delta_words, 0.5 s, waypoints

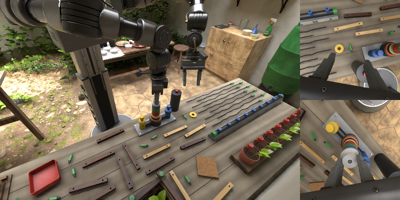R 33 442 499, 0 100 0, 3 0 100, 30. L 217 416 593, 3 91 -42, -100 0 -6, 62. Camera 627, 0 67 74, 100 0 0

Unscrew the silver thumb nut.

R left 1 down 1 ccw 68 close 30 L right 0
